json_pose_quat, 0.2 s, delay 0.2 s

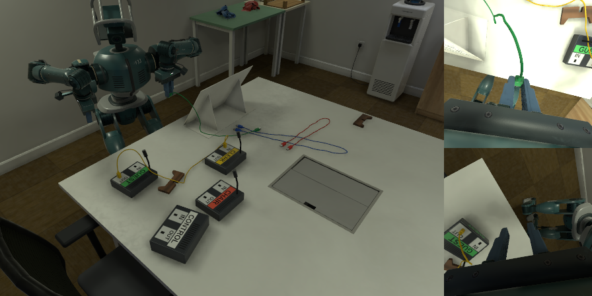R 459 -300 282, -35 0 -94, -94 0 35, 35. L 491 61 303, -7 -1 -100, 30 -95 -1, 14. Base. Camera 1745 -464 983, -67 44 -60, 54 84 0
{"right": {"position": [0.459, -0.300, 0.282], "rotation": [0.126, 0.696, -0.696, -0.126], "gripper": 0.035}, "left": {"position": [0.491, 0.061, 0.303], "rotation": [0.001, -0.988, -0.153, 0.037], "gripper": 0.014}, "base": [0.000, 0.000, 0.000]}

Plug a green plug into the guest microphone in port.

{"right": {"position": [0.459, -0.300, 0.283]}, "left": {"position": [0.500, 0.033, 0.267], "rotation": [-0.001, -0.993, 0.078, -0.090], "gripper": 0.008}}
